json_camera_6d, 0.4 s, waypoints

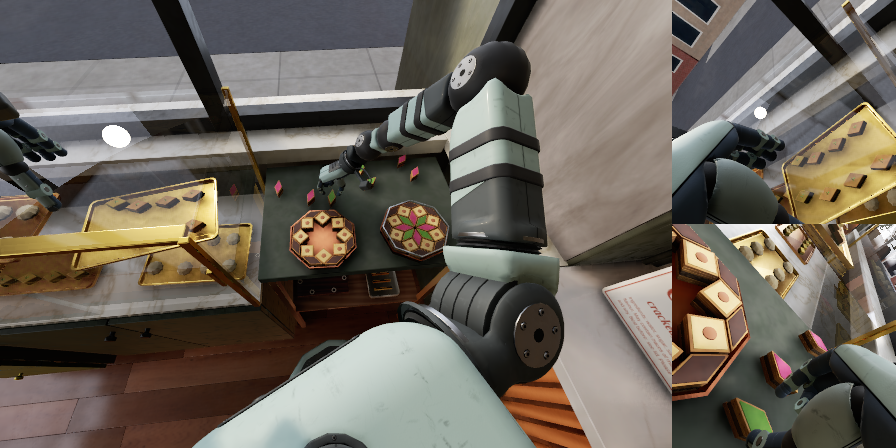R -15 -97 737, 1 52 86, -100 -7 5, 21, tips 13 16 104, 13 63 105, 6 36 62, -8 34 56. L -352 -61 299, 0 53 85, 50 74 -46, 81, tips 13 10 103, 18 -89 104, 3 -89 105, -11 -90 102. Base. Head -30 58. Camera 615, 0 -53 -85
{"right": {"position": [-0.015, -0.097, 0.737], "rotation": [-0.082, 0.854, -0.514, -0.997, -0.067, 0.047], "gripper": 0.021, "thumb": [0.013, 0.016, 0.104], "index": [0.013, 0.063, 0.105], "middle": [0.006, 0.036, 0.062], "ring": [-0.008, 0.034, 0.056]}, "left": {"position": [-0.352, -0.061, 0.299], "rotation": [0.867, -0.423, 0.264, 0.499, 0.736, -0.457], "gripper": 0.081, "thumb": [0.013, 0.010, 0.103], "index": [0.018, -0.089, 0.104], "middle": [0.003, -0.089, 0.105], "ring": [-0.011, -0.090, 0.102]}, "base": [0.000, 0.000, 0.000], "head": [-0.522, 1.014]}

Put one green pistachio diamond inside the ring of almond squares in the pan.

{"right": {"position": [-0.011, -0.105, 0.747], "rotation": [-0.105, 0.850, -0.517, -0.994, -0.091, 0.053], "gripper": 0.021, "thumb": [0.012, 0.016, 0.105], "index": [0.013, 0.064, 0.105], "middle": [0.006, 0.037, 0.063], "ring": [-0.008, 0.034, 0.055]}, "left": {"position": [-0.353, -0.060, 0.298], "rotation": [0.867, -0.423, 0.264, 0.499, 0.737, -0.456], "gripper": 0.081, "thumb": [0.013, 0.010, 0.103], "index": [0.018, -0.089, 0.104], "middle": [0.003, -0.089, 0.105], "ring": [-0.011, -0.090, 0.102]}, "base": [0.000, -0.001, 0.001], "head": [-0.522, 1.003]}
